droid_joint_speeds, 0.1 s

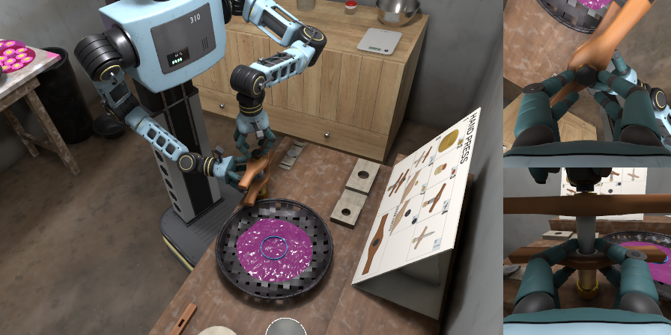R joints -34 -9 -12 105 117 -26 -44, 411 -30 887, 88 48 0, 48 -88 0, 16, tips 18 -17 130, 19 15 129, -19 20 130, -19 -20 130. L joints 67 14 -74 101 69 -102 143, 398 -19 985, 1 -1 -100, -48 -88 0, 31, tips 18 23 131, 19 -24 131, -19 -21 131, -19 19 131. Torso joints 756. Base. Camera 1025 -522 1745, -55 42 -72, 67 74 -8

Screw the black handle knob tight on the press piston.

[0.00, -0.01, 0.01, -0.01, 0.01, -0.01, -0.01, 0.99, 0.000, 0.000, 0.000, 0.000, 0.000, 0.000, 0.000, 0.000, 0.000, 0.000, 0.000, 0.000, 0.22, 0.11, -0.19, -0.07, 0.23, 0.20, -2.05, 0.95, 0.005, -0.116, -0.050, 0.000, 0.173, -0.080, 0.000, 0.147, -0.080, 0.000, -0.150, -0.085, 0.003, 0.000, 0.000, 0.00]
